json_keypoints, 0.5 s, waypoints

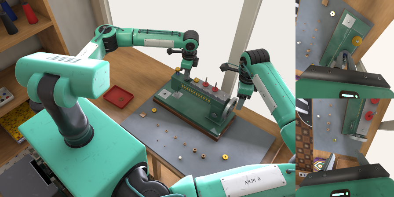R 625 -217 335, 0 0 -100, 91 40 0, 68. L 680 79 250, 0 0 -100, 94 35 0, 13. Base. Camera -33 -382 1068, 44 47 -76, 68 -73 -6
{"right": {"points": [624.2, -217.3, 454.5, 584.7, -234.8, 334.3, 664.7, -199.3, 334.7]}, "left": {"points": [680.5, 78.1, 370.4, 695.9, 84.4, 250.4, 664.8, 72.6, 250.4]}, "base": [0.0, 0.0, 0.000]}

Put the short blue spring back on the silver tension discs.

{"right": {"points": [624.4, -217.2, 454.5, 584.9, -234.6, 334.3, 664.9, -199.2, 334.6]}, "left": {"points": [681.1, 78.6, 370.3, 704.4, 87.8, 250.3, 657.3, 70.0, 250.4]}, "base": [-0.1, 0.0, 0.000]}
